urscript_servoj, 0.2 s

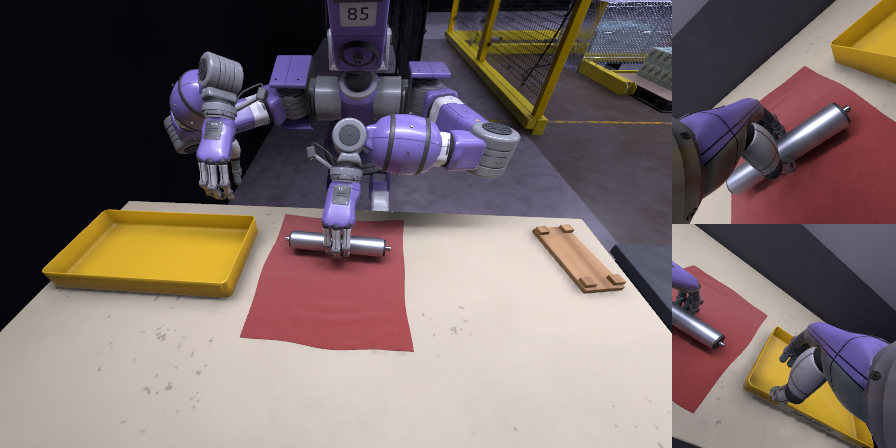R joints 102 60 -32 126 70 -107 50, 475 -246 136, 0 0 -100, 100 -1 0, 42, tips 15 18 125, 21 75 125, 4 76 125, -12 76 122. L joints 125 23 -83 111 56 -92 82, 524 -19 34, 0 1 -100, -100 6 0, 32, tips 14 -23 124, 20 -70 125, 4 -70 125, -13 -71 122. Torso joints 305. Base. Camera 997 48 507, -75 -10 -66, -12 99 -2
servoj([1.7868, 1.0429, -0.5587, 2.2040, 1.2295, -1.8687, 0.8693]) # right
rq_move(144) # right
set_thumb([0.015, 0.018, 0.125]) # right
set_index([0.021, 0.075, 0.125]) # right
set_middle([0.004, 0.076, 0.125]) # right
set_ring([-0.012, 0.076, 0.122]) # right
servoj([2.1795, 0.3985, -1.4561, 1.9433, 0.9806, -1.6112, 1.4360]) # left
rq_move(169) # left
set_thumb([0.014, -0.023, 0.124]) # left
set_index([0.020, -0.070, 0.125]) # left
set_middle([0.004, -0.070, 0.125]) # left
set_ring([-0.013, -0.071, 0.122]) # left
set_torso([0.305])
set_base([0.000, 0.000, 0.0000])

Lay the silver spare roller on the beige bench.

servoj([1.7838, 1.0442, -0.5587, 2.2054, 1.2287, -1.8668, 0.8698]) # right
set_index([0.021, 0.075, 0.126]) # right
servoj([2.1667, 0.4048, -1.4823, 1.9484, 0.9621, -1.5842, 1.4477]) # left
rq_move(210) # left
set_thumb([0.015, -0.046, 0.117]) # left
set_index([0.020, -0.057, 0.122]) # left
set_middle([0.004, -0.063, 0.123]) # left
set_ring([-0.013, -0.067, 0.121]) # left
